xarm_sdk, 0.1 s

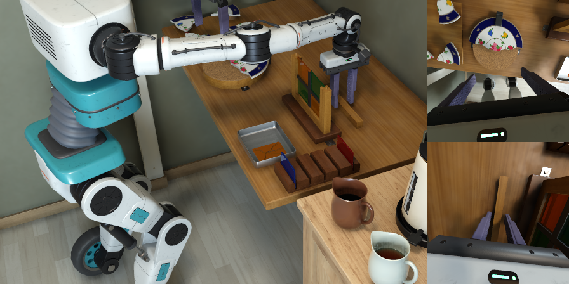R 622 -395 28, 0 0 -100, -96 28 0, 38. L 435 -21 183, 0 0 -100, 0 -100 0, 128. Base. Camera -470 -1482 1131, 40 67 -63, 82 -57 -9
right.set_servo_cartesian([622.1, -394.8, 28.3, 179.8, 0.1, -106.3])
right.set_gripper_position(251)
left.set_servo_cartesian([434.6, -21.2, 182.6, 180.0, 0.0, 0.0])
left.set_gripper_position(850)
base.move(0.0, 0.0, 0.0)

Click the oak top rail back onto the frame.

right.set_servo_cartesian([623.5, -394.6, 17.3, 179.9, 0.1, -106.3])
left.set_servo_cartesian([434.2, -21.5, 182.6, 180.0, 0.0, 0.0])
